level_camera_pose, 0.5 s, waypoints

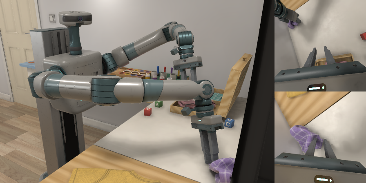R 263 528 731, 13 93 -34, -33 37 87, 32. L 246 388 1058, 9 93 -36, -74 30 60, 34. Base. Camera 549, 0 33 94, 100 1 0
R566632433513593466467537587032 L562597515509593464426530560034 B500500500

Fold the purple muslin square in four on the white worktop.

R566633431513593466467537587015 L562597514
